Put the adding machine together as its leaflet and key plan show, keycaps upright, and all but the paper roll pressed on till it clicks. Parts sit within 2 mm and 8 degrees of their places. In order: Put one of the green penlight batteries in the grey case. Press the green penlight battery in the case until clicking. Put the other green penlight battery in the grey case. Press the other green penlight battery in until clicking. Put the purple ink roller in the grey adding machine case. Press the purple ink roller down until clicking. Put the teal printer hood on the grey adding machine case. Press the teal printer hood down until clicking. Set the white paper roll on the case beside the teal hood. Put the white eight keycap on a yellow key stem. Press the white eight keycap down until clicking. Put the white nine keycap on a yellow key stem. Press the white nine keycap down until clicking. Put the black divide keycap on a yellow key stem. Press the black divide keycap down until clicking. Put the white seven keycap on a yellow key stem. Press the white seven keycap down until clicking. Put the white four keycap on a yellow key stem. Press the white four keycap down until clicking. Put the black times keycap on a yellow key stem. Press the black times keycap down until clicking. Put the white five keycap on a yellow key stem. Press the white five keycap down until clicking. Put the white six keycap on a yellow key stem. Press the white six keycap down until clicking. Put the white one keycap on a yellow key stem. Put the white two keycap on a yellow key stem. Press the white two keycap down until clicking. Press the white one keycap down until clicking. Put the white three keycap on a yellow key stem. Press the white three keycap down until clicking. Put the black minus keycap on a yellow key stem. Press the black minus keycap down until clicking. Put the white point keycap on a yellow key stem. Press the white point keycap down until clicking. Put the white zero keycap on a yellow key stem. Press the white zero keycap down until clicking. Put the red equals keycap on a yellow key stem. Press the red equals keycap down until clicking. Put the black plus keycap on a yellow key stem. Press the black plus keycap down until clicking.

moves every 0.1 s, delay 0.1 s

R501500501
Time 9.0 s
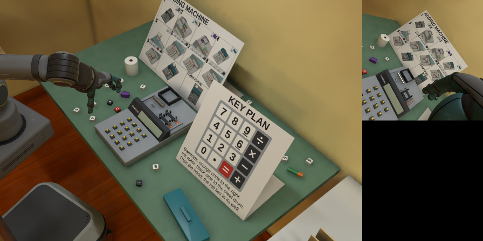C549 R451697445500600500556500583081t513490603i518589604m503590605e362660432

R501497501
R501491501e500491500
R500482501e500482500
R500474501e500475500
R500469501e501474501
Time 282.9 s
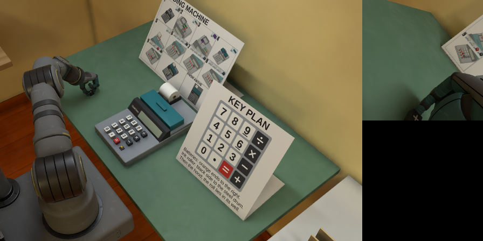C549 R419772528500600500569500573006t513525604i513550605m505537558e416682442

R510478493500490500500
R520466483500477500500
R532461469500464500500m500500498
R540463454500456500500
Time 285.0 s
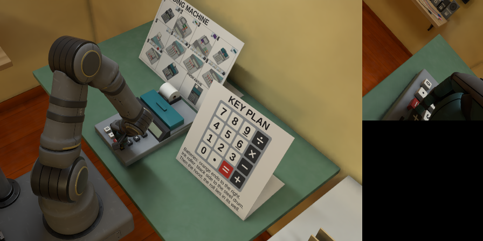C549 R455758457500600500439500579007t513525604i514551605m506538552e447641418

hold
R500500501
Rt502510498
hold
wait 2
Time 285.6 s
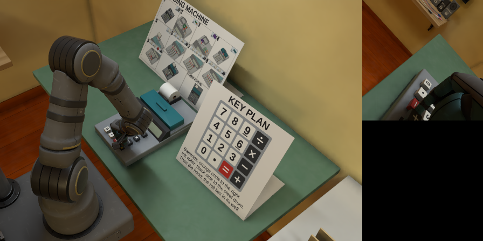C549 R455759458500600500439500579007t514525604i514551605m506538552e447641418

R501503500500502500500
R501507500500503499500
R501508500
R501507500
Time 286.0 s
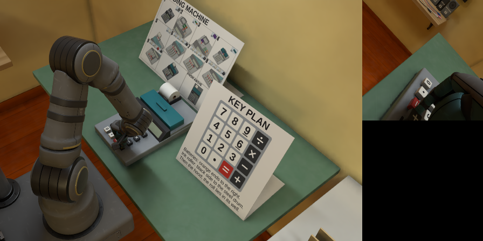C549 R455760458500600500440500580007t514525604i514551605m506538552e448642419

R501505500
R501504500
hold
hold
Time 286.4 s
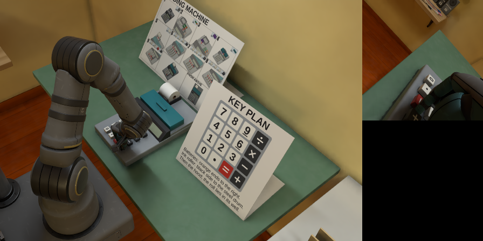C549 R455762458501600500441500580007t514525604i514551605m506538552e448643421

hold
Rt501507498i501492498
Rt500502499i500497499
Rt500499500i500501500
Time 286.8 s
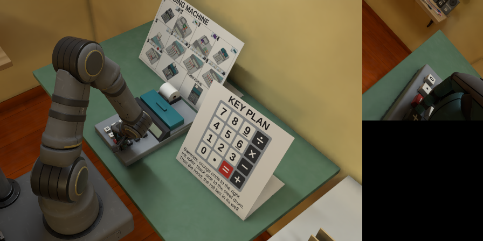C549 R455762458501600500441500580007t514525604i514551606m506538552e448643421

Rt500499500i500501500
Rt500498500i500502500
Rt500498500i500502500
Rt500497500i500503500
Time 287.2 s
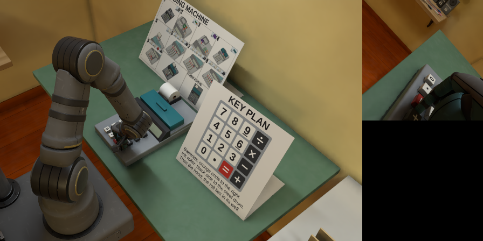C549 R455762458501600500441500580010t514523604i514553606m506538552e448643421

Rt500498500
Rt500499500
Ri500503500
Rt500501500
R500499500
R500497500i499504500
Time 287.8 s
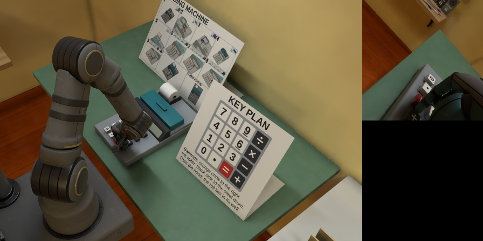C549 R455762458501600500441501581012t514521604i514554605m506538552e448643421

R500492500
R500487500
R501488500500500501500m500500501
R500492500t499503500i500499500m500499510
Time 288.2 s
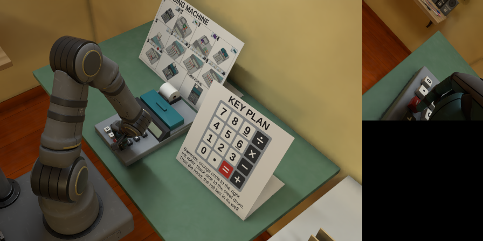C549 R455759458501600500441500580013t514522604i513558605m506538552e448642419

Rt499505500i500496500
R500500500
R501502500t500504500i500496500
R501502500t500504500i500496500
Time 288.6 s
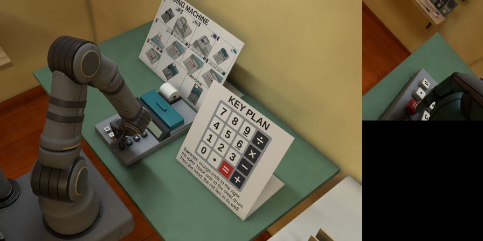C549 R455758458500600500441500580007t513526604i513554605m506537562e447641418

R501502500t500504500i500496500
R501502499t499504500i500496500
R501504499t500504500i501495500
R501507500t500504500i501495500
